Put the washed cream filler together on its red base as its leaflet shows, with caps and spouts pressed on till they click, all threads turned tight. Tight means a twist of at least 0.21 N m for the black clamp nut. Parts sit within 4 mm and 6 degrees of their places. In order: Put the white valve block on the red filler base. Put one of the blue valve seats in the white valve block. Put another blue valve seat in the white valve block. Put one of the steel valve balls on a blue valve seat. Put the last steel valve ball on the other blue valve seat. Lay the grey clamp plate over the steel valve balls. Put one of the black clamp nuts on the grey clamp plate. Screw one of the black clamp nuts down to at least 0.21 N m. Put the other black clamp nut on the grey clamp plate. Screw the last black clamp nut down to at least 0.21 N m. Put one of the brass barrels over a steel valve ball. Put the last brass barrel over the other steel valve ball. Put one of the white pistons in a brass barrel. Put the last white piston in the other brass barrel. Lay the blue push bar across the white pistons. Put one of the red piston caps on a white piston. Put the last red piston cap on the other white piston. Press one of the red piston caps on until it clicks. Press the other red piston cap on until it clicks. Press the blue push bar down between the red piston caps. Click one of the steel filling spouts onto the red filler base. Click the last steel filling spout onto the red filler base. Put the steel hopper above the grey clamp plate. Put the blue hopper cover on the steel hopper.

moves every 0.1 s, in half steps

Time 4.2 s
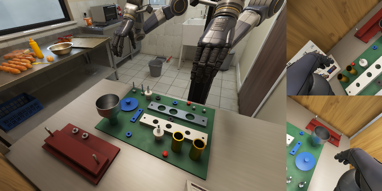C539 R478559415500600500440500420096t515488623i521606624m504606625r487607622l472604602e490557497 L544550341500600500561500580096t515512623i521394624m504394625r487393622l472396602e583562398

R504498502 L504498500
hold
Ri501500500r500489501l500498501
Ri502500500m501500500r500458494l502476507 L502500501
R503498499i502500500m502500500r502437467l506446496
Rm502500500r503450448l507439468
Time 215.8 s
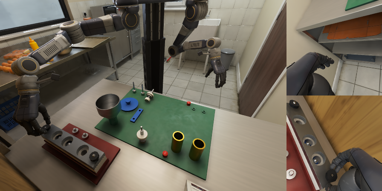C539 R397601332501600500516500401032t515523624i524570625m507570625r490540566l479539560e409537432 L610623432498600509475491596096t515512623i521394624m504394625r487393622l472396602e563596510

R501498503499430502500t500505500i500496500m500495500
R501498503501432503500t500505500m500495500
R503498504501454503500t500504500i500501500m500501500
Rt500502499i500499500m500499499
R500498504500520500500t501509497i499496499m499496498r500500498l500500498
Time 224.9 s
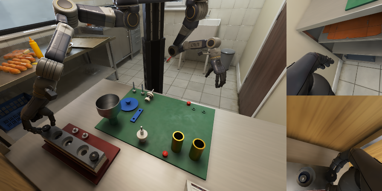C539 R398601332500600500420500440032t514523625i524570625m506570625r490540564l479540557e416515419 L610623432498600509475491596096t515512623i521394624m504394625r487393622l472396602e563596511

R500498500500420500500r500500502
R500498500498432499500e475532546
R499498502498440499500l500500501
R501498503497444501500
R500498504499446502500
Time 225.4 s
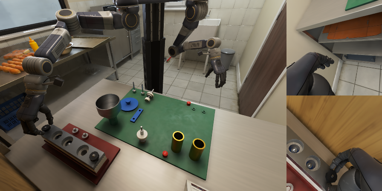C539 R398601332500600500476500403032t514523625i524570625m506570625r490540566l478540559e409525431 L610623432498600509475491596096t515512623i521394624m504394625r487393622l472396602e563596510

R500498504500444500500
R501500503500440500500
R501500503499436502500e510544478
R501500503501434503500t501506500i500496500m500495500
R499498502501432503500
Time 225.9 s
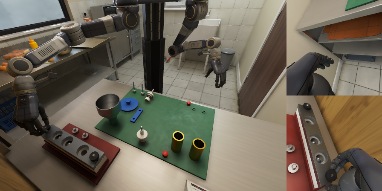C539 R397601332500600500533500406027t515526625i524569625m506568625r490540566l478540559e411539429 L610623432498600509475491596096t515512623i521394624m504394625r487393622l472396602e563596510

R503498504500438500500t500506500i500496500m500495500
R503498504500462500500t500502499i499500500m500499500
R503498504500496500500t501508497i499497499m500497498r500500499l501500499
R500498504499534502500t501514495i499494498m500495497r500500497l501500497
R500498504499560502500t501516495i500493498m500494497e467484566
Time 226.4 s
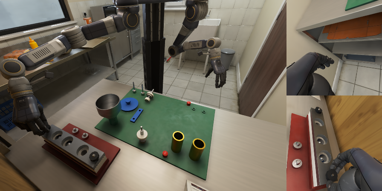C539 R397601332500600500538500408022t515530623i523567625m507566624r490540564l479540557e413541424 L610623432498600509475491596096t515512623i521394624m504394625r487393622l472396602e563596510

R503496504500568500500m499493498r500500497
R503496504500566500500t502514496r500500497l500500498
R502496501498562499500i499493498l500500498
R502496501498560499500r500500497l500501498e496440503 Le500502500
R502494501500556500500
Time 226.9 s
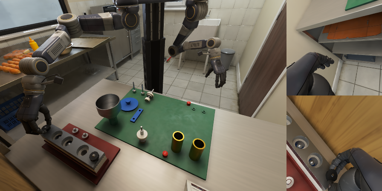C539 R397601332500600500480500402021t515530623i524567625m506565625r490540560l479540554e408530433 L610623432498600509475491596096t515512623i521394624m504394625r487393622l472396602e563596510

R502494501500554500500r500501497l500501498
R502496501498556499500
R502496501498562499500e524446459
R502496501500570500500t503515496r500501498l500501498
R502496501500580500500e527490449
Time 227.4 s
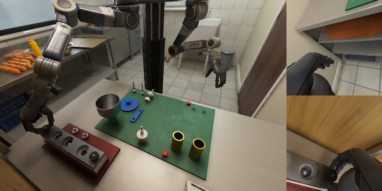C539 R398601332500600500430500429021t515530624i524567625m506565625r490541557l478542552e414515423 L610623432498600509475491596096t515512623i521394624m504394625r487393622l472396602e563596510

R500496500500594500500
R500496500498604499500i499493499r499502499
R500496500498608499500e556528417
R500496500500604500500
R500496500501588498500
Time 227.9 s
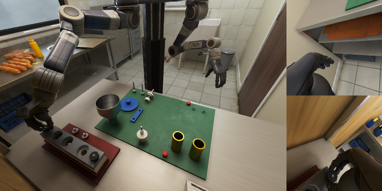C539 R398601332500600499400500505021t514529624i524565625m505564625r490543555l478542551e426521404 L610623432498600509475491596096t515512623i521394624m504394625r487393622l472396602e563596510

R499496502501572498500
R498496504500558500500t503512497i499496499m500496499
R498496504500536500500t501504500i500499500m500499500
Rt501499500i500501500m500501500
R500498504t501498500i500503500m500502500
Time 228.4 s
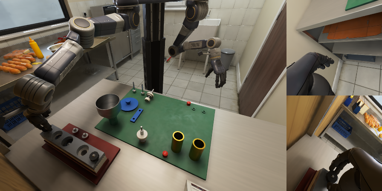C539 R397601331499600500411500546024t512526625i524566625m505566625r490543555l478542551e437530394 L610623432498600509475491596096t515512623i521394624m504394625r487393622l472396602e563596510

Rt502497500i500504500m500503500
Ri500502500m500503500
Ri500501500
Rt501500499
R503498504500494500500
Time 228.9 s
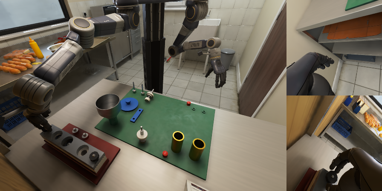C539 R397601331500600500411500546030t514524624i524569625m505569625r490543555l478542551e437530394 L610623432498600509475491596096t515512623i521394624m504394625r487393622l472396602e563596510

R501498503500472500500e470472522 Le500500500
R500498504500450500500t500499500m500501500r500499502l500499501
R502498505500436500500t501499501i500501500r500498506l501498505
R503498504500418500500m501501500r500499504l500499504e440458565
R503498504500402500500r500497504l501498504
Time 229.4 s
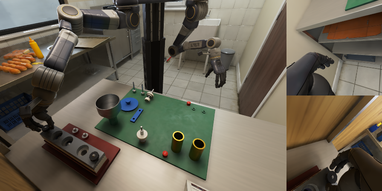C539 R397601331500600500401500488032t515523625i524570625m506570625r490541560l478540555e425520406 L610623432498600509475491596096t515512623i521394624m504394625r487393622l472396602e563596510

R502498505500396500500r500498504l501498503e443468581
R503498504498398499500l501499503
R501498503498406499500e459500571
R501498503500416500500r500500502l500500502
R502496501500428500500
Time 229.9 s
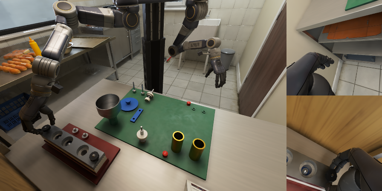C539 R398601332500600501445500416032t515523625i524570625m506570625r490539565l479539559e412518425 L610623432498600509475491596096t515512623i521394624m504394625r487393622l472396602e563596510

R500498500498440499500r500501501l500500501
R499498502498444499500r500501501
R500498504500446500500
R500498504499444502500
R501500503499442502500e502552496
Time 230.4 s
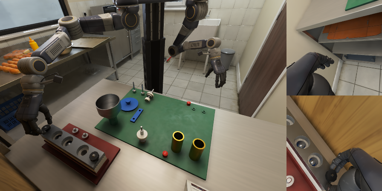C539 R397601332500600500495500400032t515523625i524570625m506570625r490540566l478539559e408532433 L610623432498600509475491596096t515512623i521394624m504394625r487393622l472396602e563596510

R501500503500438500500
R502498501502434501500t500506500i500496500m500495500
R501498503501430503500
R501498503499434502500t500506500i500496500m500495500
R503500504500458500500t500502500i500499500m500499500
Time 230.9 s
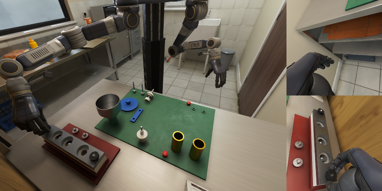C539 R397601331500600500551500414023t515528625i524568625m506565625r490540566l478539559e414541422 L610623432498600509475491596096t515512623i521394624m504394625r487393622l472396602e563596510

R503500506500484500500t501507498i499496499m500497499r500500499l501501499
R502498505t501514495i499494498m500495497r500500497l501500497
Rt502516495i499492498m500493497l501500497
Rt502516495i499491498m500491497r500500497l501500497
R503496504499506502500r500500497l501500497
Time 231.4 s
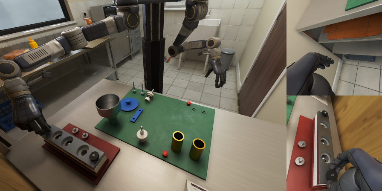C539 R397601331501600500554499416021t515530624i523567625m506565625r490540562l479539556e415541419 L610623432498600509475491596096t515512623i521394624m504394625r487393622l472396602e563596510

R502496505501530503500e477490542
R502496505502556501500r500500497l500500498
R502496505500568500500
R500496504498570499500r500501497l500501498e478464541
R501496503498566499500
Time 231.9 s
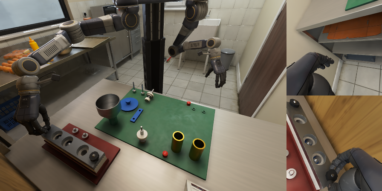C539 R397601332501600500504500400021t514530624i524567625m507565625r490540558l479540553e409536432 L610623432498600509475491596096t515512623i521394624m504394625r487393622l472396602e563596510

R503496504499560502500
R501496503499556502500r500501499l500501499
R501496503500554500500e510438478
R501496503500554500500
R502496501500558500500r499501499l500501499
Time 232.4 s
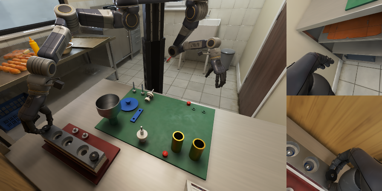C539 R397601332500600500453500412021t515530624i524567625m507565625r490541557l479541552e410521429 L610623432498600509475491596096t515512623i521394624m504394625r487393622l472396602e563596510

R502496501498568499500
R502496501498578499500
R502496501500590500500
R500496500500600500500
R500496500500606500500
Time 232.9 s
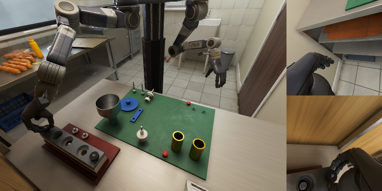C539 R398601332500600500404500473021t514529624i523566625m507564625r490542556l478542551e419517414 L610623432498600509475491596096t515512623i521394624m504394625r487393622l472396602e563596510

R499496502500606500500
R499496502500592500500
R499496502500574500500
R499496502498562499500t504514497i500495499m499495498r500501500
R500496504498540499500t502505499i500498499m500498499
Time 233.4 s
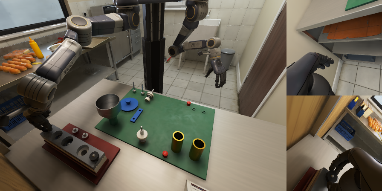C539 R398601331500600500410500543021t513528624i524565625m506564625r490542556l478542551e434529396 L610623432498600509475491596096t515512623i521394624m504394625r487393622l472396602e563596510

Rt501499500i500501500m500501500r500499500
Rt500498500i499502500m501502500r500499500
Rt501497500i500504500m500503500
Rt501497500i500504500m500504500
Ri500502500
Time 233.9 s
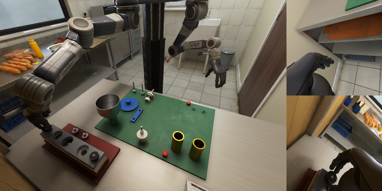C539 R397601332500600500411500546030t513524625i524569625m506568625r490542556l478542551e436530394 L610623432498600509475491596096t515512623i521394624m504394625r487393622l472396602e563596510

R504500502
R504500502500498500500m500501500r500499502l500499501
R502498501500478500500t501500500m500501500r500499506l501498505e478478515 Le501498498
R501498503500452500500i500501500l500499504
R501498507500438500500t501500500l500499503
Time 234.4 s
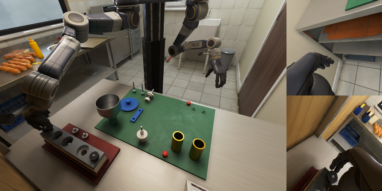C539 R397601331500600500403500524032t514523625i523570625m506570625r490541562l478540555e431526399 L610623432498600509475491596096t515512623i521394624m504394625r487393622l472396602e563596510

R500498504500422500500r500500502l500500502e441458564
R501496503500404500500r500500502
R503498504500396500500r500500502l501500502e443466581
R503498504498396499500r500500502
R503498504498404499500r500500502l500500502
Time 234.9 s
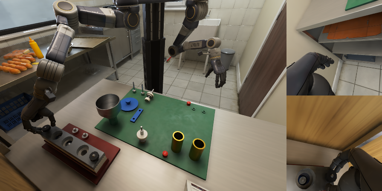C539 R397601332500600500421500438032t515523625i523570625m506570625r490541565l479540558e416517419 L610623432498600509475491596096t515512623i521394624m504394625r487393622l472396602e563596510

R501498503498416499500e467514562
R500498500500428500500
R500496500500438500500
R499498502498444499500l501499501
R498498504497446501500
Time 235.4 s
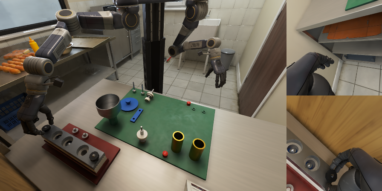C539 R397601332501600500472500404032t515523625i523570625m506570625r490541566l479539559e409525431 L610623432498600509475491596096t515512623i521394624m504394625r487393622l472396602e563596510

R500498504499444502500
R501498503500442500500e503552504
R501500503500440500500
R504498502499434502500t500504500i500498500m500497500
R504498502501430503500t500506500i500496500m500495500
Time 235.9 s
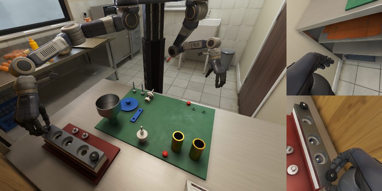C539 R397601332501600500528500404029t515525625i523570625m506569625r490540566l479539560e410539430 L610623432498600509475491596096t515512623i521394624m504394625r487393622l472396602e563596510

R501500503501432503500m500495500
R501500503500452500500t500505500i500501500m499500500
R502498505500482500500t501503499i500499500m500499499
R502498505500520500500t501509497i500495499m500496498r500500498l500501498e486492526
R502498505500552500500t501515495i499492498m500492497r500500497l501500497
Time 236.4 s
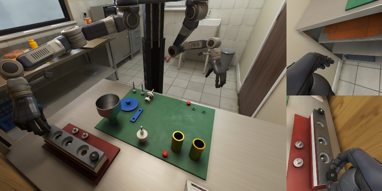C539 R397602332501600500543500410022t514530624i524568625m506567625r490540565l479539558e414541422 L610623432498600509475491596096t515512623i521394624m504394625r487393622l472396602e563596510

R502496505500566500500i499492498m500492497l501500497
R501496503499568502500t503514496i499492498m500491497r500500497l501500498
R501496503499566502500r500500497l500500498e485452528
R501496503499562502500t504513496l500500498
R501496503500556500500t503509498i499494499m500494498r500500497l500500498
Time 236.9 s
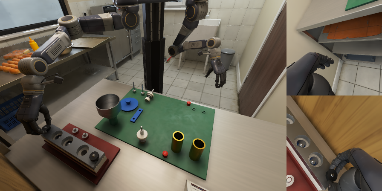C539 R397602332500600500484500401021t515531624i524568625m507566625r490540561l479539555e408531433 L610623432498600509475491596096t515512623i521394624m504394625r487393622l472396602e563596510

R501496503498554499500t502510497l500501498
R502496501498556499500t501509498r500501497l500501498e514438469
R502496501500558500500l500501498
R502496501500564500500r500501498
R502496501500574500500
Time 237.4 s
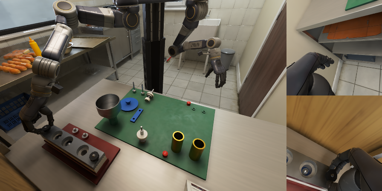C539 R397602332500600500434500424022t515529624i524567625m507565625r490541557l478541552e412517425 L610623432498600509475491596096t515512623i521394624m504394625r487393622l472396602e563596510

R502496501498588499500t502511497i499495499m499495499r499501499l500501499e538484434
R502496501498600499500
R500496500500606500500t503513497r500501499
R500496500500606500500t503515496i499494498m500495498r500501499e562538415
R499498502500594500500t503517495m500495498
